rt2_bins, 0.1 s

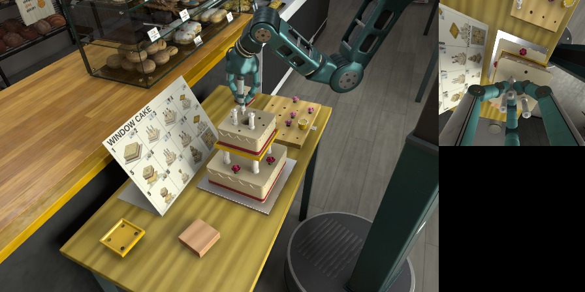R 339 292 267, 0 2 -100, -99 -16 0, 8, tips 0 -13 152, 9 5 152, -11 7 152. Base. Camera -256 841 782, 61 -46 -65, -65 -76 -7

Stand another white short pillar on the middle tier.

0 128 128 124 128 128 128 255 128 127 129 128 128 128 128 128 128 128 128 128
